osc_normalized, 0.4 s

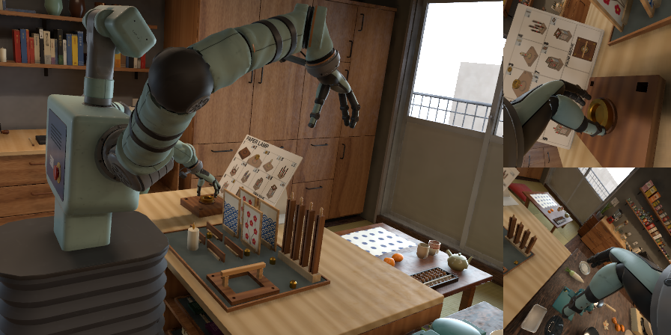R 380 -406 525, 0 0 -100, 100 0 0, 81, tips 13 -10 103, 18 89 104, 3 89 105. L 553 450 65, 12 23 -96, -90 44 -1, 54, tips 13 -8 107, 20 -74 106, 2 -74 106. Base. Camera -240 -1074 664, 53 81 -27, 85 -53 8

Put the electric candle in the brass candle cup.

[0.000, 0.000, 0.000, 0.000, 0.000, 0.000, -1.00, 0.000, 0.000, 0.000, 0.000, 0.000, 0.000, 0.000, 0.000, 0.000, -0.262, -0.345, 0.248, -0.054, 0.034, -0.232, -0.68, 0.000, 0.048, -0.009, -0.013, -0.034, -0.003, 0.006, -0.045, -0.006, 0.000, 0.000, 0.000]
